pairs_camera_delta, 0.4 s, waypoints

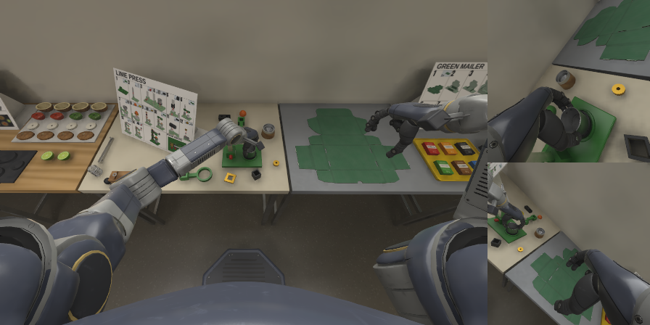R 359 -60 470, 0 53 85, -18 -83 52, 71, tips 15 4 124, 24 90 125, 6 90 125, -10 40 66, -21 39 60. L 27 -63 793, 2 53 85, -51 73 -45, 45, tips 16 -13 124, 24 -73 125, 6 -73 125, -10 -43 56, -22 -42 51. Base. Head 0 58. Camera 701, 0 -53 -85

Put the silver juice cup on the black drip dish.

R: position x=+0 y=-1 z=+0 grip=+1 thumb thumb_x=+0 thumb_y=+0 thumb_z=+0 index index_x=+0 index_y=+1 index_z=+0 middle middle_x=+0 middle_y=+0 middle_z=+0 ring ring_x=+0 ring_y=+0 ring_z=-1 little little_x=+1 little_y=+0 little_z=+0 | L: position x=+0 y=+0 z=+0 grip=+12 thumb thumb_x=-1 thumb_y=+7 thumb_z=+0 index index_x=+0 index_y=-9 index_z=+0 middle middle_x=+0 middle_y=-9 middle_z=+0 ring ring_x=+0 ring_y=+1 ring_z=+0 little little_x=+1 little_y=+1 little_z=+1 | base forward=+0 left=+0 turn_left=+0.0 | head pan=-0.5 tilt=-0.5
